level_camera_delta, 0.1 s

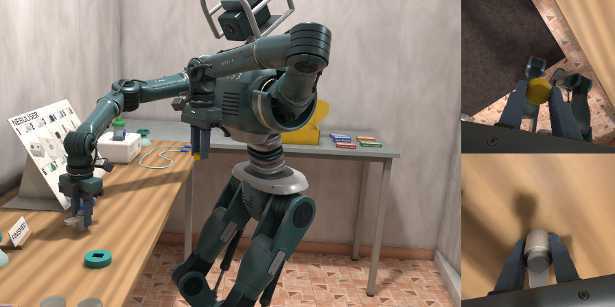R -372 497 1146, 0 100 0, 89 0 -46, 28. L -66 299 1151, 0 100 0, -64 0 77, 28. Base. Camera 522, 1 25 97, 100 -4 0

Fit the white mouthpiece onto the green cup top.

R501482500500494500473 L500500500500500500472 B500500500
